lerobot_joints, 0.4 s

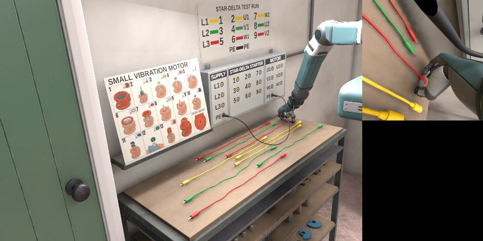R joints 36 83 68 -14 -36, 608 -403 873, -5 -40 -92, 99 -14 1, 9, tips 17 30 106, 18 64 107, 6 43 75. Torso joints 870. Camera -184 1025 1472, 72 -61 -33, -66 -74 -9
{"j1.pos": 35.7, "j2.pos": 82.5, "j3.pos": 68.4, "j4.pos": -14.3, "j5.pos": -35.6, "grip.pos": 9, "thumb_x.pos": 17.2, "thumb_y.pos": 30.0, "thumb_z.pos": 106.3, "index_x.pos": 17.6, "index_y.pos": 64.2, "index_z.pos": 107.4, "middle_x.pos": 6.3, "middle_y.pos": 43.5, "middle_z.pos": 74.5, "t1.pos": 870.2}

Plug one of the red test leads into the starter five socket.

{"j1.pos": 35.7, "j2.pos": 82.7, "j3.pos": 68.4, "j4.pos": -14.3, "j5.pos": -35.7, "grip.pos": 2, "thumb_x.pos": 17.2, "thumb_y.pos": 34.1, "thumb_z.pos": 106.2, "index_x.pos": 18.7, "index_y.pos": 58.2, "index_z.pos": 107.9, "middle_x.pos": 6.2, "middle_y.pos": 43.6, "middle_z.pos": 74.8, "t1.pos": 870.0}
